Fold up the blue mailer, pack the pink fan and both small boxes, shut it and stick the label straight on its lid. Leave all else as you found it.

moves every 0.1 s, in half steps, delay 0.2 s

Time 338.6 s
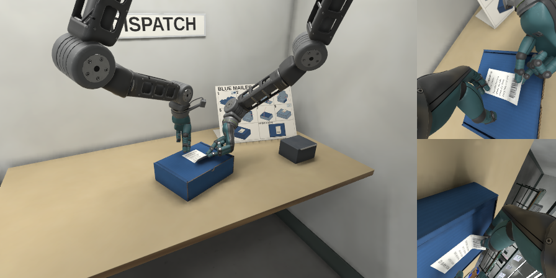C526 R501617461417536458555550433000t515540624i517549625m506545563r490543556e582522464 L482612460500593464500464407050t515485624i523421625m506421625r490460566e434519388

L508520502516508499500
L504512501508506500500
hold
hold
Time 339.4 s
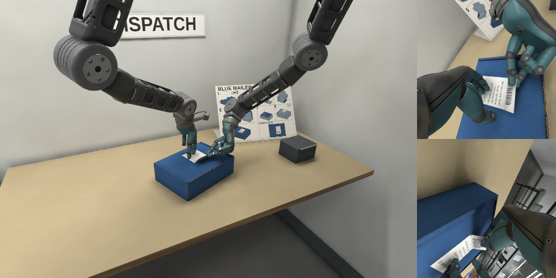C526 R501617461416536458555550433000t515540624i517549625m506545563r490543556e582522464 L484616462498597476493476403050t515485624i523421625m506421625r490460566e435520386

L500508500
L500508500
L498508498
hold
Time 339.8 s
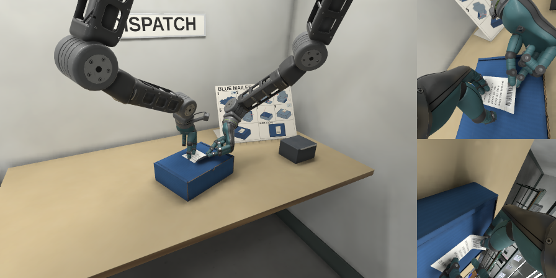C526 R501617461416536458555550433000t515540624i517549625m506545563r490543556e582522464 L484617462499597476493476403048t515485624i523422625m506422625r490460566e436520386

Li501497501m500498501
hold
Li501496501
hold
Rt503513495i502489495 Li501495500m500497500
Rt501504499i501496499
Rt500499500i500501500 Li501494500
Rt500496500i500502501 L501508496
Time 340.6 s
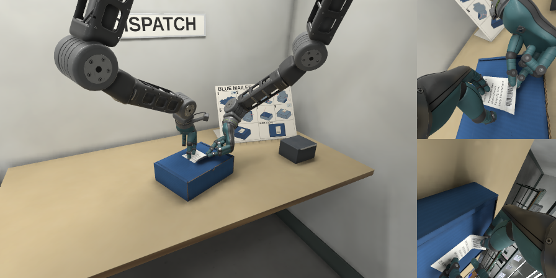C526 R501617461416536458555550433000t515540624i517550625m506545563r490543556e582522464 L484617462499597477493477403049t515485624i524423625m506421625r490460566e436520386

Rt500495500i499504501
Rt501494499i498513501m500499505r500498504 Li500494501m499497501
Rt500497500i498513500m500498507r500497506 Li501493501
R500498498t500502500i499509498m500498507r500498508
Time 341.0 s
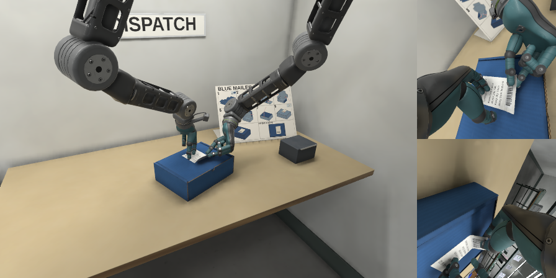C526 R501617461416536458555550433000t515535624i517552626m506545563r490543556e582522464 L484617462499597477493477403049t515485624i524422625m506421625r490460566e436520386

Rt500500501i499509498m500501504
R504498499m500501504r500500504 Li501492501
Rt500496500i498509499m500500502 Lm500498501
R504498501i498508500m500500502
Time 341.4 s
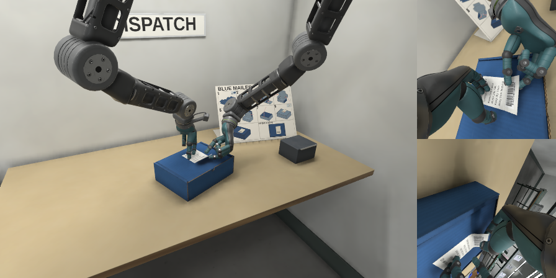C526 R500616461416536459555550433004t515534625i516563624m506544572r490540565e582522464 L484617462499597477493477403049t515485624i524422625m506420625r490460566e436520386

R504496501i498506501m500500501 Li501491500m501498501
R502496500
R504498501i498502502
R517498508i499500501 L501506496i501490500
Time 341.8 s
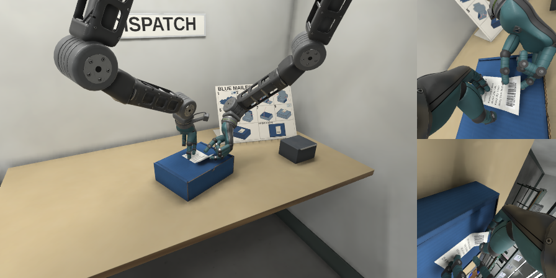C526 R500616462416536459555550433009t515531624i515568624m506543574r490540566e582522464 L484617462499597477493477403049t515485624i524422625m506421625r490460566e436520386

R535498518t500489500i499509501e532496513
R557496529502500500500t500483500i499517499e550494517 L500508498
R571492540504500501500t500486500i499517499e562494515
R572482546507500506500i500506500e572492516 L497510497498498502500i499496501
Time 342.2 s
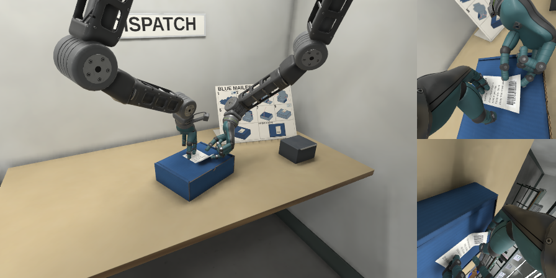C526 R504615464416535459554550433017t515525625i514573626m506543574r490540566e587522466 L484617462499597477492477403052t515485624i525418625m507420626r490460566e436520386

R555472549510498512500i501497501 L497508497i499496501
R551466550513498515500i501494501 Li499496501
R549466549513500515500i501496500 Li499496500
R549466549513500515500 Li499497500m500499500
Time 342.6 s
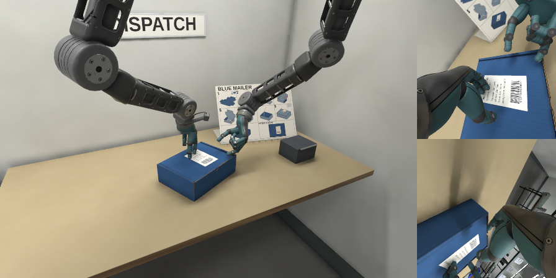C526 R518611475414533460552557437033t515515625i514582626m506543574r490540566e603519469 L484617462499597477493477403051t515485624i524419626m506420626r490460566e436520385

R548466551513500515500 L495508495
R549466549513500515500
R547468547514500513500 Li500498501
R537474537510500510500 Lm500501500
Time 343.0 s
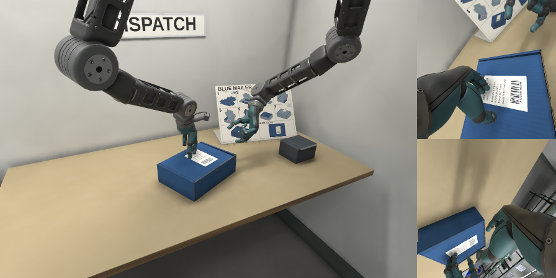C526 R530602487411527464544570444032t515515625i515579625m506543574r490540566e616515470 L484617462499597477493477403051t515485624i524418626m507420626r490460566e436520385

R525482526506500509500 Li500499500
R512492511
R503498503
Li499500500
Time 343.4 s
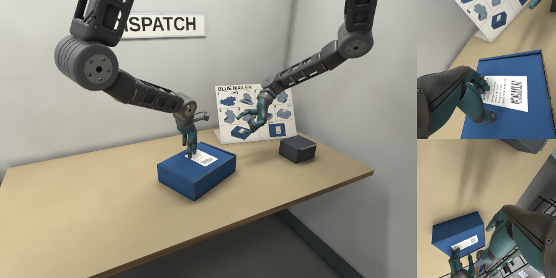C526 R536598493409523465539576448032t515515625i515579625m506543574r490540566e621513470 L484617462499597477493477403051t515485624i524419626m507420626r490460566e436520385

hold
L497508493
L500510490i499501500
L505510487
L512510480
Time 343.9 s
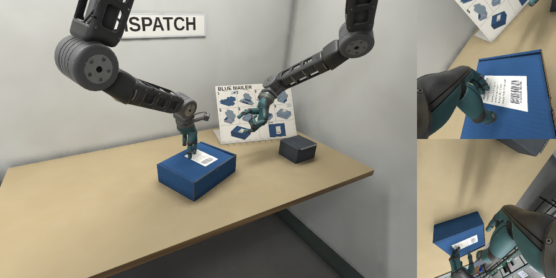C526 R536598494409523465539576448032t515515625i515579625m506543574r490540566e621513470 L485617462499597477493477403051t515485624i523419625m506421626r490460566e436520385

L520510476i501502501
L522510474
L522508476i502502501
L524510474
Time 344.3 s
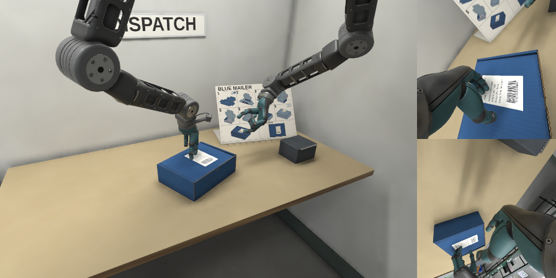C526 R536598494409523465539576448032t515515625i515579625m506543574r490540566e621513470 L487617460499597477494477403050t515485624i522420626m506421626r490460566e438520383

L524510474
L523508476i501499500
L523508476i501498500
L523508476
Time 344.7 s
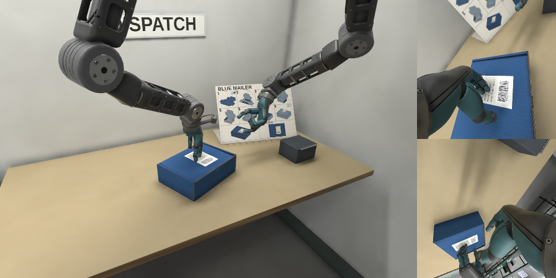C526 R536598494409523465539576448032t515515625i515579625m506543574r490540566e621513470 L491617457499597477494477403049t515485624i523423626m506421625r490460566e441520381

L521508478i502497500
L523508478m500499500
L523508478
L519508479i501497500
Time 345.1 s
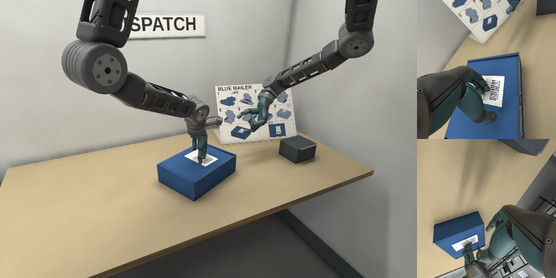C526 R536598494409523465539576448032t515515625i515579625m506543574r490540566e621513470 L495617453499597477494477403049t515485624i524422625m506421625r490460566e443521379

L514508484
L509508488
hold
hold
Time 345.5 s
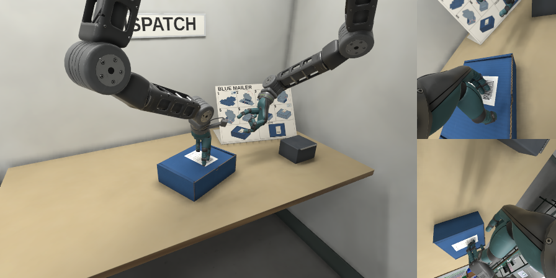C526 R536598494409523465539576448032t515515625i515579625m506543574r490540566e621513470 L498617451498597477494477403050t515485624i524421625m506420625r490460566e445521378

hold
L502486492
L500462492
L489440485i499501500
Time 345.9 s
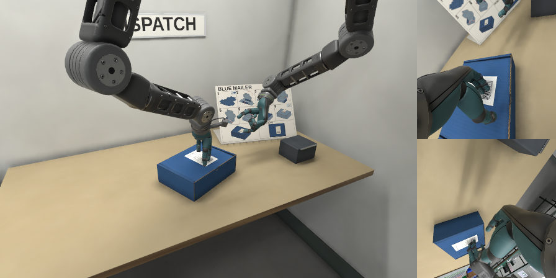C526 R536598493409523465539576448032t515515625i515579625m506543574r490540566e621513470 L499615450499597476494476403051t515485624i525419625m506420625r490460566e444520377

R500500500502500500500 L474434470
L458450448
L447468433
L444478427
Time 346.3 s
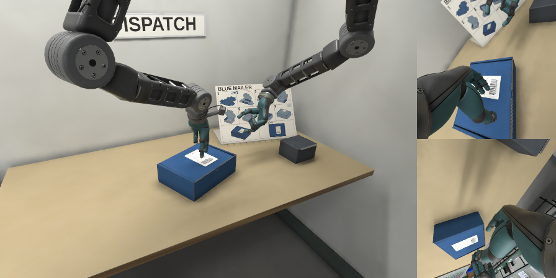C526 R536598493409523465539576449032t515515625i515579625m506543574r490540566e622513470 L494604443499597476493476403050t515485624i524420625m506420625r490460566e436514370

L444482427e440434465
L442484428
L442482428
L444482427
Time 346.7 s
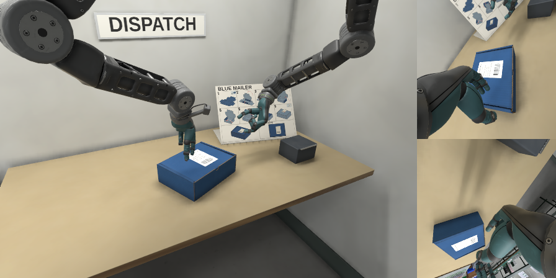C526 R536598493409523465539576449032t515515625i515579625m506543574r490540566e622513470 L479599426499597476493476403050t515485624i524420625m506420625r490460566e423499362

R500500500 L446484429
L454486445
L469492463
L486496481
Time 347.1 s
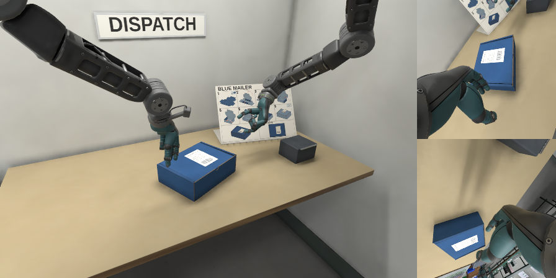C526 R536598493409523465539576449032t515515625i515579625m506543574r490540566e622513470 L470595413499597476493476403050t515485624i524420625m506420625r490460566e414484357

hold
hold
hold
hold
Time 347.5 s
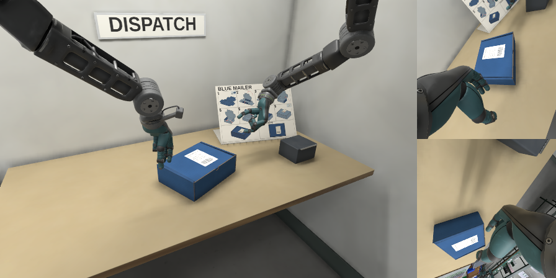C526 R536598493409523465539576449032t515515625i515579625m506543574r490540566e622513470 L468595411499597476494476403050t515485624i524420625m506420625r490460566e413481357

hold
hold
hold
hold
